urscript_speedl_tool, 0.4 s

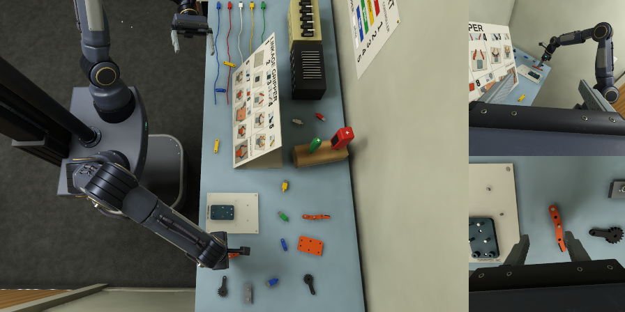R -42 1065 -9, 13 99 1, 8 0 -100, 59. L -138 832 628, 19 7 -98, -91 -37 -20, 110. Base. Camera 1917, -1 96 30, 100 1 0

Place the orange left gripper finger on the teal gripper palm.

speedl(in_tool([0.000, 0.048, 0.002, 0.02, -0.26, -0.02]), a=5) # right
rq_move(117) # right
speedl(in_tool([0.000, 0.000, 0.000, 0.00, 0.00, 0.00]), a=5) # left
rq_move(0) # left
set_base([0.000, 0.000, 0.000])
